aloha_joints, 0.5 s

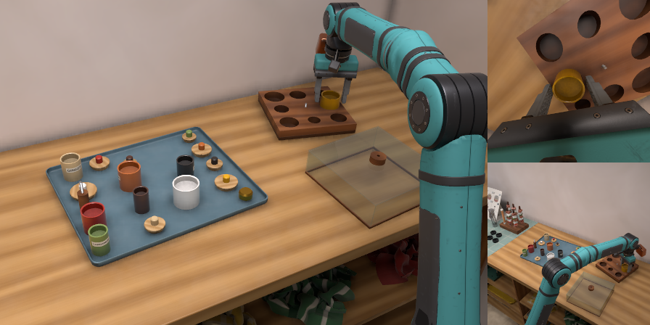R joints -1 21 79 0 79 10, 870 19 56, 0 0 -100, 15 99 0, 64. Base. Camera -353 460 748, 80 -13 -59, -13 -99 4
[-0.024, 0.371, 1.380, -0.003, 1.387, 0.177, 0.58, 0.000, 0.000, 0.000]

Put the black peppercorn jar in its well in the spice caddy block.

[-0.075, 0.322, 1.343, -0.003, 1.472, 0.227, 0.51, 0.000, 0.000, 0.000]
